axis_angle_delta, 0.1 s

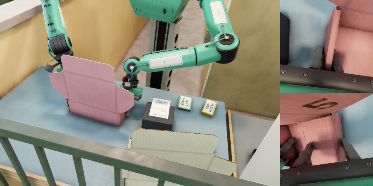R 694 -78 862, 8 41 -91, 14 -91 -39, 69. L 655 131 800, 38 5 -92, 15 -99 1, 19. Base. Camera 1261 472 1461, -71 -32 -62, -45 89 6

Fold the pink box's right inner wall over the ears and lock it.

right position: 0.0 0.7 -1.1; rotation: -0.78 -0.61 -0.13 7.4; gripper: 5.8
left position: 0.1 0.3 -1.6; rotation: 0.41 -0.91 0.09 1.8
base: 0.0 0.0 0.0
